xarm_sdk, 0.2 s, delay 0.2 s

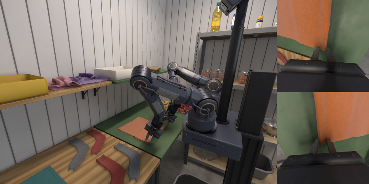R 353 -26 30, 35 0 -94, 94 0 35, 29. L 352 224 31, 35 0 -94, -94 0 -35, 24. Base. Camera -39 904 585, 56 -79 -27, -82 -58 1
right.set_servo_cartesian([353.0, -26.1, 30.5, 159.6, 0.1, 90.1])
right.set_gripper_position(221)
left.set_servo_cartesian([351.6, 223.5, 30.5, -159.6, -0.3, -89.8])
left.set_gripper_position(184)
base.move(0.0, 0.0, 0.0)

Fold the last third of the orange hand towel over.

right.set_servo_cartesian([352.7, -25.5, 32.5, 159.7, 0.1, 90.1])
right.set_gripper_position(279)
left.set_servo_cartesian([350.9, 224.5, 32.9, -160.2, 0.1, -89.8])
left.set_gripper_position(276)
